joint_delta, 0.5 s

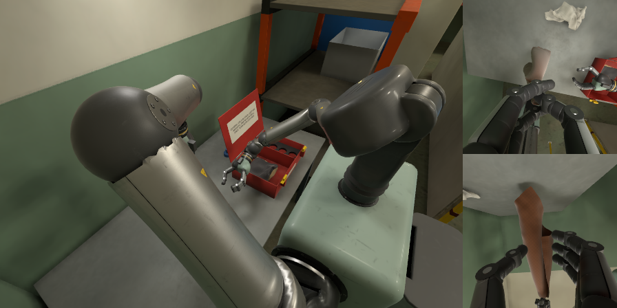R joints 71 61 -114 88 -6 54 -44, 488 -187 209, -1 95 -31, -100 -1 0, 40, tips 0 -30 144, 23 28 146, 0 28 147, -23 28 146. L joints 145 6 -129 98 -51 49 -80, 503 27 500, 0 0 -100, 17 -99 0, 0, tips 0 -1 141, 23 13 139, 0 -13 149, -23 13 140. Torso joints 888. Base. Camera 102 329 1016, 43 -59 -69, -82 -58 -1

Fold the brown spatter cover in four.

R409450557433575540529501t500500500i500500500m500500500r500500500 L474499484530533449438500t500485489i500500500m500523490r500500500 B500500500
